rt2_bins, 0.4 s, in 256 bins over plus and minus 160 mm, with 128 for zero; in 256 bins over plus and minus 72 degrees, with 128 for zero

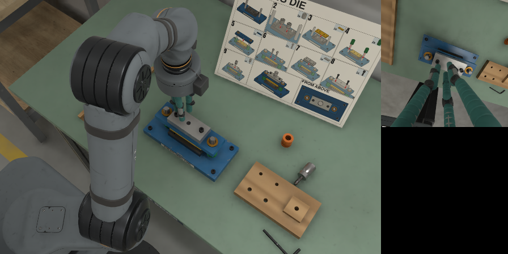R 471 -21 157, 1 1 -100, 89 -46 1, 21. Camera 111 -365 970, 36 32 -88, 61 -79 -4

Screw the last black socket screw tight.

0 127 112 131 128 128 172 213
